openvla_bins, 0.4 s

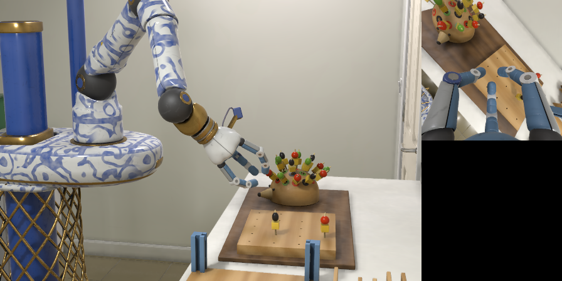R 104 76 1449, 72 60 36, 24 27 -93, 26, tips 0 -21 146, 18 10 147, -18 10 146. Base. Camera 503, -1 -98 -20

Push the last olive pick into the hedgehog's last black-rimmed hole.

133 141 68 89 115 165 46 128 128 128 128 128 128 128 128 128 128 128 128
